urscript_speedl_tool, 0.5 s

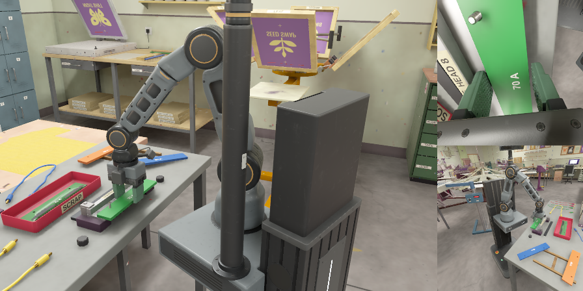R -257 538 948, 1 100 0, 92 -1 -38, 53. Base. Camera 586, 0 37 93, 100 -1 0

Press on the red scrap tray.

speedl(in_tool([0.000, -0.006, -0.037, 0.00, 0.00, 0.00]), a=5)
rq_move(107)
set_base([0.000, 0.000, 0.000])
